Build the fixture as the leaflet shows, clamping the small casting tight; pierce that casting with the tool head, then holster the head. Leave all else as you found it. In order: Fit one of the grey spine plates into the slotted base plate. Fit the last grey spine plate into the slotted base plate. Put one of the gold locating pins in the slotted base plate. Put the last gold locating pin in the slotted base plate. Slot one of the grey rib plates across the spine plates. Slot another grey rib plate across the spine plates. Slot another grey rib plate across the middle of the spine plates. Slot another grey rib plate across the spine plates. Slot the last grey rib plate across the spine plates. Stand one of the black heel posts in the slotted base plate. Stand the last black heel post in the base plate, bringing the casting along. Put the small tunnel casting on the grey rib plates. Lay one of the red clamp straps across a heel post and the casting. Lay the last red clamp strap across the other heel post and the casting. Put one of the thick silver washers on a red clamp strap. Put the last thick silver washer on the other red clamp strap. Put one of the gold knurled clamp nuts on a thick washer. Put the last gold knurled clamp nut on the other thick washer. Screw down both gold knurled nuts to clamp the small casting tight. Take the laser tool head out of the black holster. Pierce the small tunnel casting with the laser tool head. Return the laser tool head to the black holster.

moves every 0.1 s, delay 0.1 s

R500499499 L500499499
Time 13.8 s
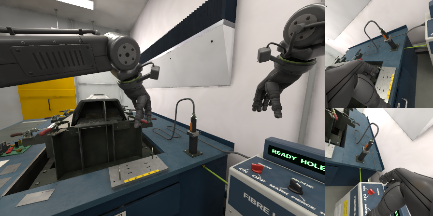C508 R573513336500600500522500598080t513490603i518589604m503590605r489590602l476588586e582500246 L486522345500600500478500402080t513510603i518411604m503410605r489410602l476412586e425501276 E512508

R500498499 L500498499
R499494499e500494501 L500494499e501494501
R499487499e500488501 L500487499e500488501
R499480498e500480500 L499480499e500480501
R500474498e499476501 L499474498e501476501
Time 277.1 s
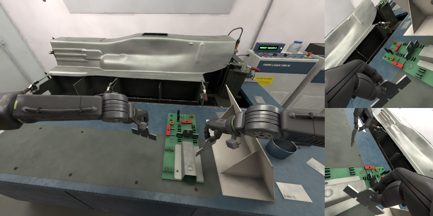C540 R546599323500600501450499587000t513533605i521545606m505546605r492536547l482535543e622542264 L475597335500600501460501408000t512466604i519454605m504454605r492464547l482465543e392544287 E500540

L442501469499509501500
L447500472499508500500
L464500480
L481500490
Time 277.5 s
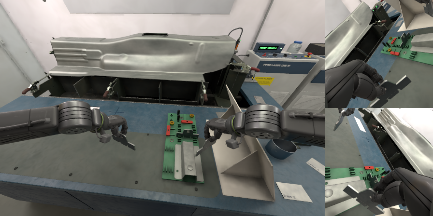C540 R546599323500600501450499587000t513533605i521545606m505546605r492536547l482535543e623542265 L456598326500600501451501413000t511466604i519454605m504454605r492464547l482465543e378549267 E500540

hold
L499500499
hold
hold
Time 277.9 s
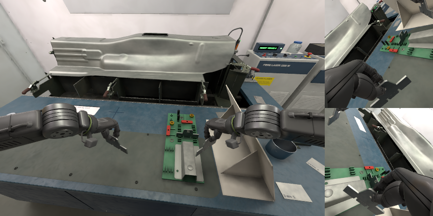C540 R546599323500600501450499587000t513533605i521545606m505546605r492536547l482535543e622542265 L453598324500600500450500413000t511466604i519454605m504454605r492464547l482465543e377549265 E500540

hold
hold
L501499499
hold
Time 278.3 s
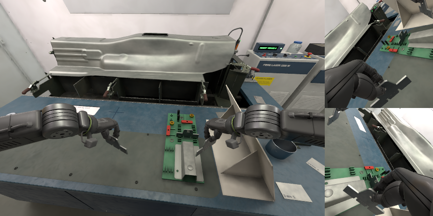C540 R546599323500600501450499587000t513533605i521545606m505546605r492536547l482535543e622542265 L453598324500600500450500413000t511466604i519454605m504454605r492464547l482465543e377549265 E500540

hold
hold
hold
L500499499 B497499502
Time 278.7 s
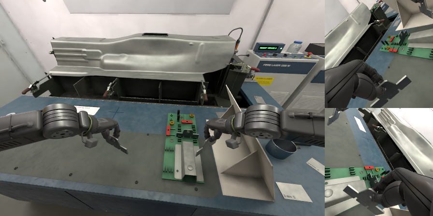C540 R546599323500600501450499587000t513533605i521545606m505546605r492536547l482535543e622542265 L454598324500600500450500413000t511466604i519454605m504454605r492464547l482465543e377549266 E500540

B491498504
B485496507
B479494511
B473493515
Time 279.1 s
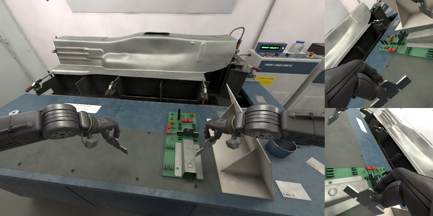C540 R547599323500600501450499587000t513533605i521545606m505546605r492536547l482535543e623542264 L454598324500600500450500413000t511466604i519454605m504454605r492464547l482465543e377549265 E500540

B467492517
B461490520
B456488523
B452487525
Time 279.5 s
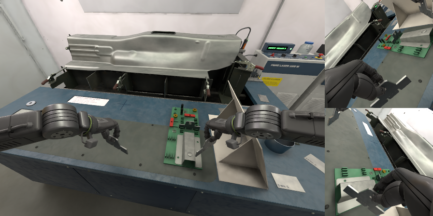C540 R547599323500600500450500587000t513533605i521545606m505546605r492536547l482535543e623542264 L454598324500600500450500413000t511466604i519454605m504454605r492464547l482465543e377549265 E500540

B447485527
B443484529
B439483531
B436482533
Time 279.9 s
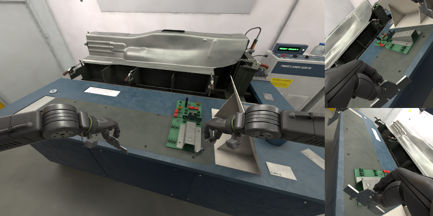C540 R546599323500600501450499587000t513533605i521545606m505546605r492536547l482535543e623542264 L454598324500600500450500413000t511466604i519454605m504454605r492464547l482465543e377549265 E500540

B434481535
B432481536
B430480536
B429480537
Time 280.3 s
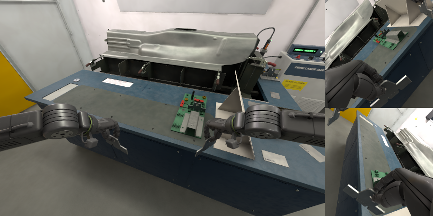C540 R547599323500600501450500587000t513533605i521545606m505546605r492536547l482535543e623542265 L454598324500600500450500413000t511466604i519454605m504454605r492464547l482465543e377549265 E500540

B429480537
B429480537
B430480536
B431480536
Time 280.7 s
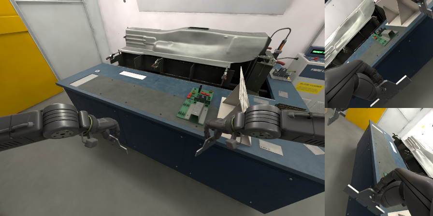C540 R547598324500600501450499587000t513533605i521545606m505546605r492536547l482535543e623542265 L454598324500600500450500413000t511466604i519454605m504454605r492464547l482465543e377549266 E500540

B433481535
B435482534
B438483532
B441483531
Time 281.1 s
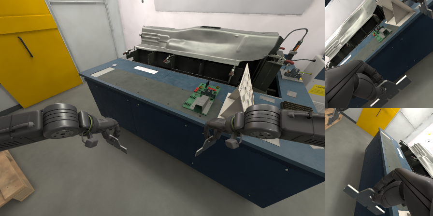C540 R546599324500600501450499587000t513533605i521545606m505546605r492536547l482535543e622542265 L454598324500600500450500413000t511466604i519454605m504454605r492464547l482465543e377549266 E500540

B445484529
B449486526
B454488524
Lt500484493m501509495 B459489521
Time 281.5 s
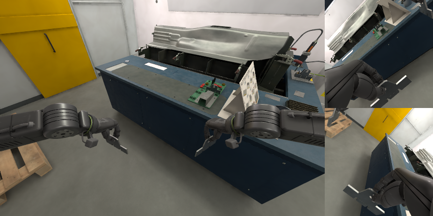C540 R546599324500600501450499587000t513533605i521545606m505546605r492536547l482535543e622542266 L454598325500600500450500413000t511466604i519454605m504454605r492464547l482465543e377549266 E500540

B464490519
B470492516
Rt502519493i497489496 B476494513
B481495509
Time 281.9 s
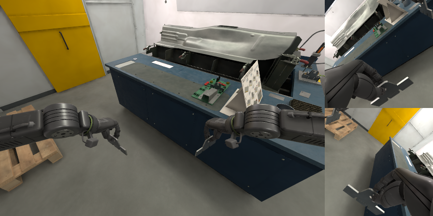C540 R546599324500600501450499587000t513533605i521545606m505546605r492536547l482535543e622542266 L454598325500600500450500413000t511467604i519455605m506454605r492464547l482465543e377549266 E500540

B487497506
B494499503
hold
hold
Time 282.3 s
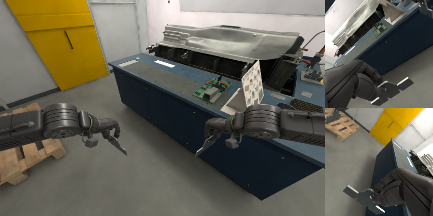C540 R546599324500600501450499587000t513533605i521545606m505546605r492536547l482535543e622542266 L454598325500600500450500413000t511467604i519455605m506454605r492464547l482465543e377549266 E500540

Lt502483493i499507497
hold
hold
hold
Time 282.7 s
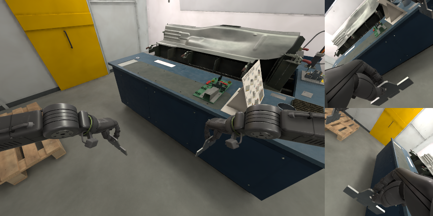C540 R546599323500600501450499587000t513533605i521545606m505546605r492536547l482535543e622542265 L454598324500600500450500413000t511467604i519455605m506454605r492464547l482465543e377549266 E500540

hold
hold
B499499501
B495497502
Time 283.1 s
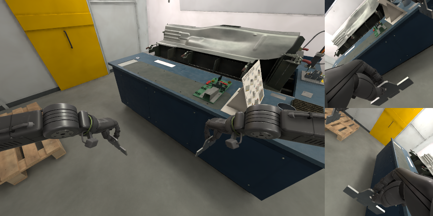C540 R546599323500600501450499587000t513533605i521545606m505546605r492536547l482535543e622542265 L454598324500600500450500413000t511467604i519455605m506454605r492464547l482465543e377549265 E500540

B490494504
B486490506
B482487508
B478484510
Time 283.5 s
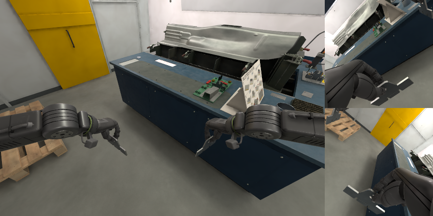C540 R547598323500600501450499587000t513533605i521545606m505546605r492536547l482535543e623542264 L454598324500600500450500413000t511467604i519455605m506454605r492464547l482465543e377549265 E500540

B473481512
B469478514
Lt503483494m498510495 B466476516
B462473517
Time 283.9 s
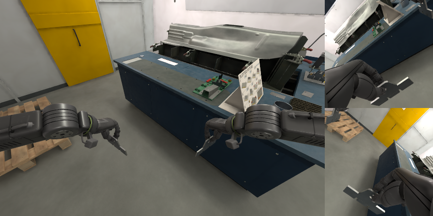C540 R547598323500600501450499587000t513533605i521545606m505546605r492536547l482535543e623542264 L454598324500600500450500413000t511467604i519455605m506454605r492464547l482465543e377549265 E500540

B459470518
B456468520
B453466522
Rt503519491i497489495 B449464523
